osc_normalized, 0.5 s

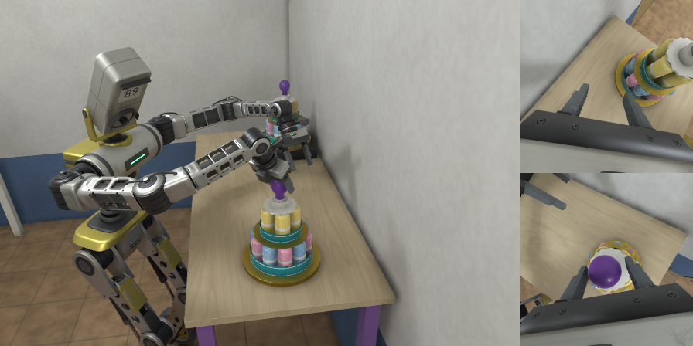R 572 73 1089, 15 47 -87, 95 -32 -2, 65. L 569 294 1046, 46 -34 -82, -60 -80 -1, 62. Base. Camera 935 -900 1707, -35 80 -48, 92 38 -5

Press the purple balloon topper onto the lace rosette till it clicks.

[-0.102, -0.121, 0.329, 0.000, -0.005, -0.002, -0.46, 0.000, 0.000, 0.000, 0.000, 0.000, 0.000, -0.13, 0.000, 0.000, 0.000]
